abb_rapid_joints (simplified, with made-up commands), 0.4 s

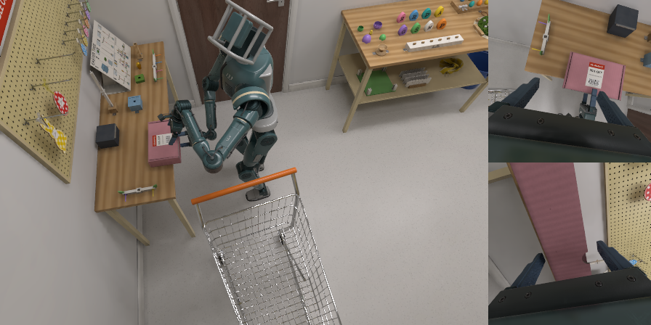R joints 34 -1 -101 62 -55 -84 28, 473 48 835, 100 -1 1, -1 0 100, 100. L joints 79 50 -73 126 61 -93 71, 457 174 1085, 49 0 -87, -2 -100 -1, 110. Torso joints 471. Base. Camera 201 1154 2412, -5 -49 -87, -98 18 -4
T_ROB_R: MoveAbsJ [33.9,-1.1,-100.9,62.0,-55.2,-84.2,28.0], v10, fine, tool0;
T_ROB_R: g_MoveTo 99.9;
T_ROB_L: MoveAbsJ [78.6,49.7,-72.7,126.2,61.0,-92.9,70.8], v10, fine, tool0;
T_ROB_L: g_MoveTo 110.0;
Set_torso [471.0];
Set_base [0.0,0.0,0.0];

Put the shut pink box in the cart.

T_ROB_R: MoveAbsJ [33.9,-1.0,-100.9,62.2,-55.2,-84.2,28.0], v10, fine, tool0;
T_ROB_R: g_MoveTo 92.1;
Set_base [0.2,0.0,0.0];
